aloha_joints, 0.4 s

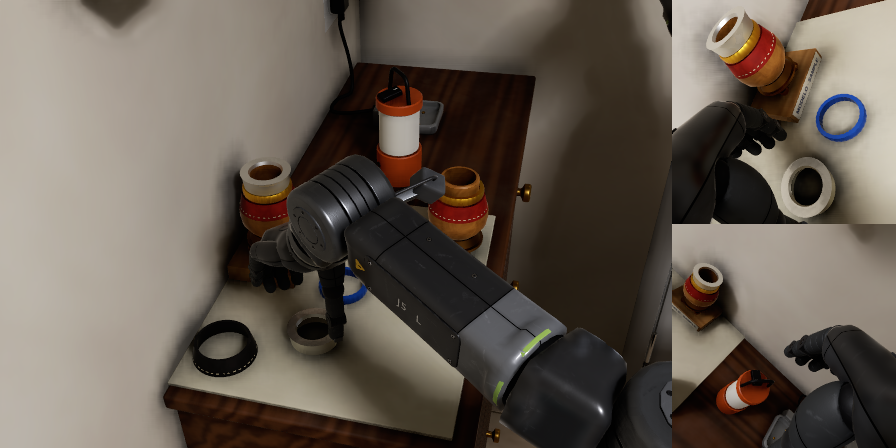R joints 153 42 -91 102 -75 98 -120, 405 -164 306, 0 0 -100, 100 0 0, 96, tips 15 -12 123, 21 106 124, 4 106 125, -13 107 122, -28 104 102. L joints 109 43 -89 87 104 -62 -11, 573 140 58, 0 0 -100, -57 82 0, 83, tips 15 2 124, 21 -96 126, 4 -96 125, -12 -96 122, -27 -97 106. Torso joints 202. Camera 466 739 622, 10 -79 -60, -99 -9 -5
[1.903, 0.747, -1.556, 1.521, 1.823, -1.085, -0.195, 0.87, 0.015, 0.002, 0.124, 0.021, -0.096, 0.126, 0.004, -0.096, 0.125, -0.012, -0.096, 0.122, -0.027, -0.097, 0.106, 2.669, 0.739, -1.591, 1.773, -1.300, 1.712, -2.090, 1.00, 0.015, -0.012, 0.123, 0.021, 0.106, 0.124, 0.004, 0.106, 0.125, -0.013, 0.107, 0.122, -0.028, 0.104, 0.102, 0.202]

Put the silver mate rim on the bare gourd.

[1.874, 0.750, -1.562, 1.533, 1.802, -1.057, -0.193, 0.86, 0.015, 0.002, 0.124, 0.021, -0.096, 0.125, 0.004, -0.096, 0.125, -0.012, -0.096, 0.122, -0.027, -0.097, 0.106, 2.669, 0.738, -1.591, 1.773, -1.301, 1.712, -2.091, 1.00, 0.015, -0.012, 0.123, 0.021, 0.106, 0.124, 0.004, 0.106, 0.125, -0.013, 0.107, 0.122, -0.028, 0.104, 0.102, 0.202]
